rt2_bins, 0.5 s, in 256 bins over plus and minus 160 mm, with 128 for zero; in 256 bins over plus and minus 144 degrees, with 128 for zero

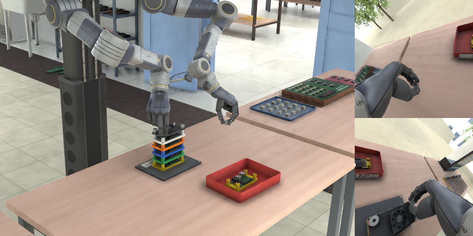R 407 -49 961, 0 0 -100, 68 -73 0, 8, tips 12 35 124, 24 56 125, 6 59 126, -10 43 56, -22 41 51. L 437 268 918, 0 0 -100, -73 -68 0, 8, tips 15 -33 124, 24 -56 125, 5 -57 125, -10 -43 56, -22 -42 51. Base. Camera 1613 -1261 1686, -64 68 -37, 72 69 1

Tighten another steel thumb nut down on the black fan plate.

0 128 127 128 128 128 127 255 124 120 130 129 132 129 129 132 130 128 128 128 128 128 128 128 128 128 128 128 128 255 128 128 128 128 128 128 128 127 128 128 128 128 128 128 128 128 128 128
